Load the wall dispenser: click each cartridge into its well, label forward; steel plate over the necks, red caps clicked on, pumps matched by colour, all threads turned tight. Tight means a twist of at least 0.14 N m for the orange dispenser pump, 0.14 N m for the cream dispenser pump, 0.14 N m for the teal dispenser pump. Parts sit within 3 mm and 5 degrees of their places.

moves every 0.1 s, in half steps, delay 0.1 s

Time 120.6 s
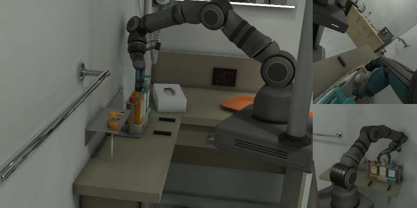C518 R492608635500600500505500400051t513508605i518571605m504571605e551541621

Rt500505500i500495500m500495500
hold
Ri500495500m500495500
Rt500504500i500495500m500495500
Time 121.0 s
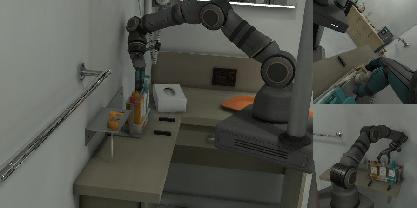C518 R492608635500600500505500400043t513511605i518567605m504567605e551541621

Rt500504500i500495500m500495500
Rt500504500i500495500m500495500
Rt500504500i500495500m500495500
Rt500504500i500495500m500495500
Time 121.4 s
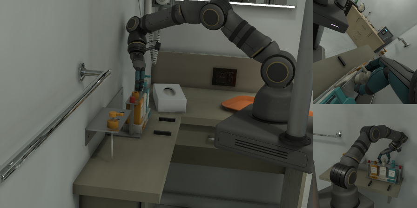C518 R492608635500600500505500400033t513515605i518561605m504561605e551541621

Rt500504500i500495500m500495500
Rt500505500i500501500m500494500
Rt500503499i500498499m500499499
Rt500509498i500494498m500497498
Rt501512497i500491498m500496498
Rt501511498i500492499e496500493
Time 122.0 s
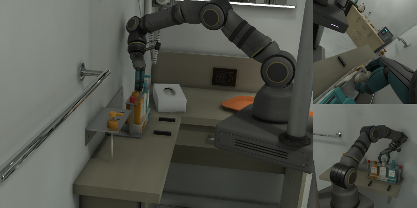C518 R492608635500600500505500400027t513519604i518558605m504558605e551541621

R500498500500528500500m500495499
R498498498500572500500i499492498
R498500498500612502500t501512497
R500500500500628502500
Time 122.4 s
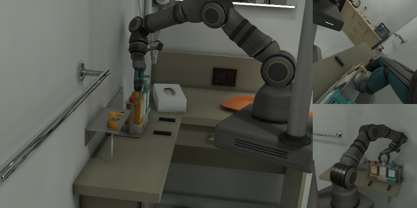C518 R492608635501600500488500401026t513519604i518557605m503557605e553538619

R500498500500632500500t501514497i500492498
R500498500500632500500t502516496i500491498m500495498e572438444
R498500500500634500500t502517496
R500500500500634500500
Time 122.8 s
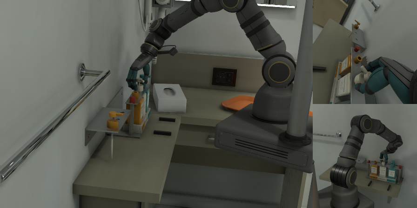C518 R492608635500600500420500440025t512519604i518557605m503557605e566525611

R500500502500624500500
R500500502502610500500i499490497
R498502502502600500500
R498504502502596500500e473524383
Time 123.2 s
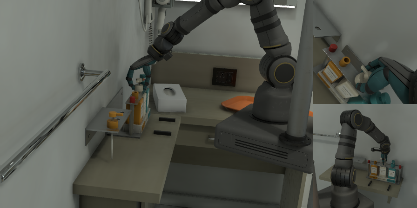C518 R492608635501600499401501513025t512520604i518558605m503558605e575519602

R498502502502596500500
R498498502504600499500
R496496503504612499500
R496496503504622499500
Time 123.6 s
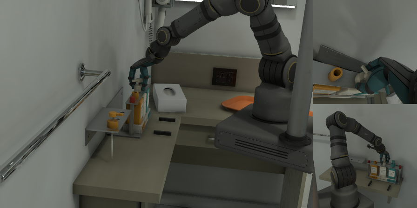C518 R492609635500600498426501567025t513520604i518558605m503557605e569526579

R498496502504630499500
R498498502504622499500
R500500502504584497500
hold
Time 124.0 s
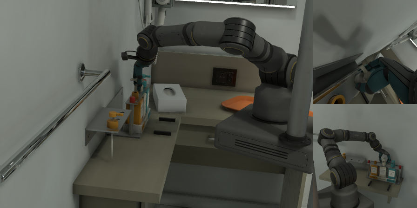C518 R491608635499600499492501600025t512520604i518557605m503558605e557551561

R502498502502512498500
hold
hold
R500498502500492500500t502511497i499492498m501495498
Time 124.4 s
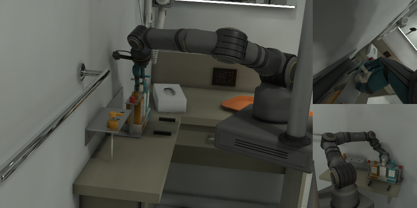C518 R491608635500600501510499599025t512520604i518557605m503558605e554556561

R500498502500480500500t501503500i500498500m500499500
R498498502498460500500t500499500i500501500m500501500
R494498501498436500500t499499500i500501500m500502500e532452497
R493498504500406500500t499499500i500502500m500502500
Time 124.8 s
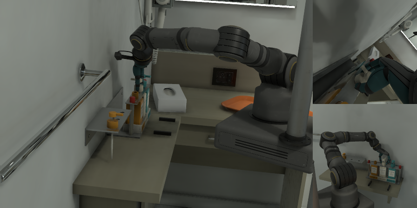C518 R491608635500600500499500600027t513519605i518558605m503558606e556553561

R495500503500382500500t499498500i500503500m500502500
R499502504500376500500t500494500i500507500m500506500
R501504504500382500500t499489499i500511500m500511500
R500500502500390500500t499489499
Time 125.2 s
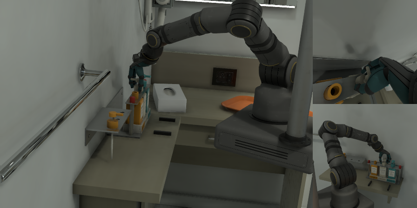C518 R490609635500600499439501579034t513515605i518562605m503562606e565534570

R498494500500398502500t500494500e548434660
R498488500500402502500t500499500
R500490500498398502500
R500494500498382502500t500502500
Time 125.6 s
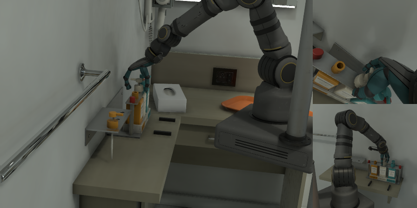C518 R490609635501600500404501527052t513506604i518570605m503571606e573520598

R500496502496368503500e454530563
R500498502496360503500
R502500502496358501500
R509502502498356498500
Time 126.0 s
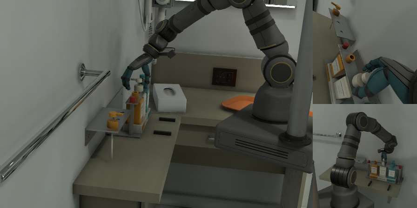C518 R490608635500600501412501453050t513508604i518571605m503571606e567523610

R513502501498358498500
R513500501498358498500e429588541
R513500501498382498500e442578526
R509500502498428498500
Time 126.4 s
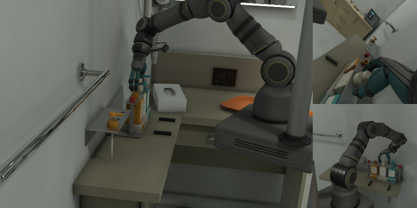C518 R491608635499600500480500402050t513508604i518571605m503571606e555536619

R504500501500470498500
hold
hold
hold
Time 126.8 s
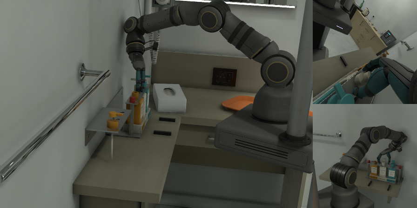C518 R492608635500600500513500401050t513508604i518571605m503571606e550543621

hold
Rt500503500i500498500m500497500
Rt500505500i500495500m500495500
Rt500505500m500495500
Rt500505500i500495500m500495500
Rt500504500i500495500m500494500
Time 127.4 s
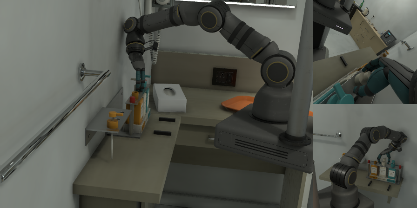C518 R492608635501600500512500401043t513512604i518567605m503567606e550543621

Rt500504500i500495500m500494500
Rt500504500i500495500m500494500
Rt500504500i500495500m500494500
Rt500504500i500495500m500494500
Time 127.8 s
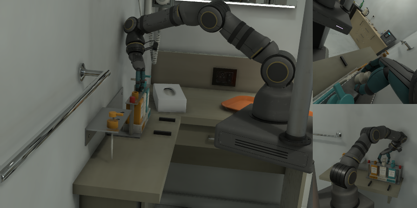C518 R492608635501600500512500401032t513516604i518561605m503560606e550543621

Rt500504500i500495500m500499500
Rt500499500
Rt500508498i499495498m501495498
Rt501517496i499490497m501492497
Rt501519495i499489496
R500498502500504500500m500492497
R500498500500540500500
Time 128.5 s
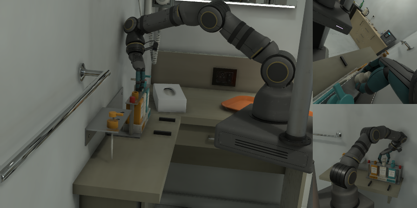C518 R492608635501600500512500401025t513519604i518557605m504557605e550543621

R500498500500582502500
R500498500500614502500
R500498500500624500500
R500500500500626500500t502520494i499488496m501491497e565430452
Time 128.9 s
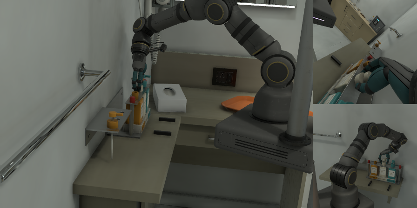C518 R492608635500600500473500404024t513520604i518556605m503557605e556535619

R500500500500626500500t503523493i499486496
R500500500500628500500t503525491i499485495m501490496
R500500500500626500500m500490497
R500500502500620500500
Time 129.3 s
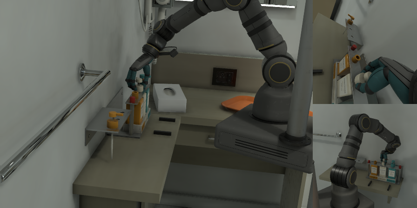C518 R492609635500600500413500451024t512520604i518556605m503557605e568523610

R500502502502612500500t503524492
R500502502502606500500
R498504502502598500500e487510400
R498504502502594500500
